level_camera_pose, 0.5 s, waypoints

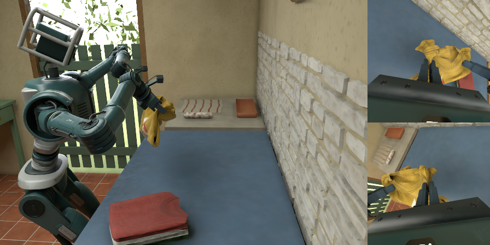R -102 354 1210, 47 69 55, 52 28 -81, 5. L -149 355 1345, 70 69 -17, 5 -28 -96, 5. Base. Camera 1449, -1 32 95, 100 4 0
R474589553547569555552528419005 L463589586570569483505472404005 B500500500

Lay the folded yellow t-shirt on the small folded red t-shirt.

R474588552547569555552528419003 L463589586571569483504472404003 B463413500
